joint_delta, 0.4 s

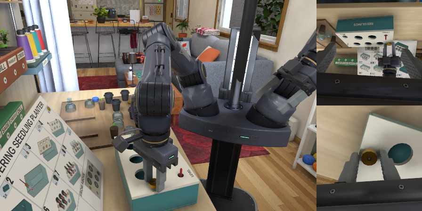R joints -1 57 13 53 -32 77 -132, 633 -168 960, 0 0 -100, -50 -87 0, 35. L joints -2 -3 8 118 23 47 -72, 386 87 1123, 28 -62 -73, 91 40 0, 110. Torso joints 528. Base. Camera 1045 -21 1364, -86 -29 -41, -33 94 2

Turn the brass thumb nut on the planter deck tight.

R515505539498466510269485 L500500500500501500499500 B500500500
